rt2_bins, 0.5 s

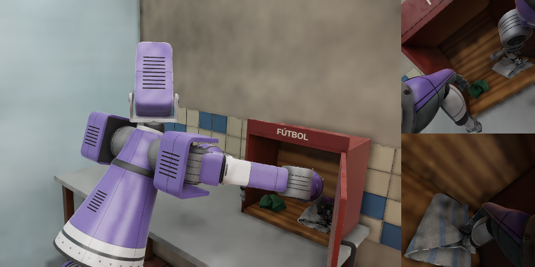R 671 -394 47, 13 -20 -97, 95 -26 18, 1, tips 14 34 126, 25 50 125, 7 51 127, -10 40 60. L 486 -139 152, 32 -1 -95, -95 0 -32, 84, tips 15 2 124, 24 -96 126, 6 -96 125, -10 -41 66. Base. Camera -627 -804 695, 74 63 -23, 65 -76 3

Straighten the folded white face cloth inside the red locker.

0 114 126 141 128 128 130 255 128 128 128 128 128 128 128 128 128 128 129 126 128 128 128 128 128 128 33 128 128 128 128 128 128 128 128 128 128 128 128 128 128 128
